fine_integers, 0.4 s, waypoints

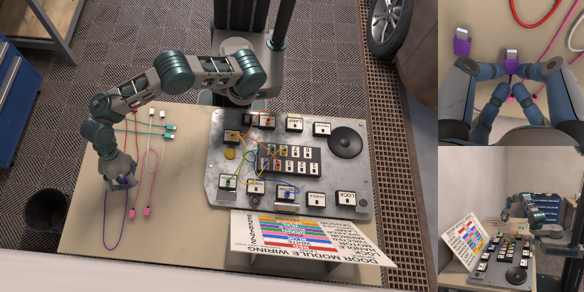R 588 -339 39, 31 12 -94, 37 90 24, 20, tips 0 -24 156, 23 0 157, 0 15 153, -15 0 153. Base. Camera 830 6 1074, -38 -3 -93, -11 99 1
58755,-33932,3916,5966,27784,2745,2018,0,-2391,15637,2331,0,15655,0,1527,15283,-1461,0,15325,0,0,0

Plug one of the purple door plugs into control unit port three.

57549,-30095,8350,8031,27129,2401,627,0,-1804,15402,1421,-100,15211,0,1413,15269,-1357,0,15220,5,1,-1
